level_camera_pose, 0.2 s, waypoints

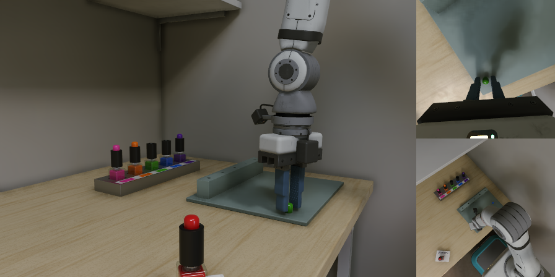R 143 199 600, 0 100 0, 81 0 58, 23. Camera 225, 0 14 99, 100 -1 0
R536550400500600500581500558023

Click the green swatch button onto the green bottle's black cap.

R536550400500600500581500558000
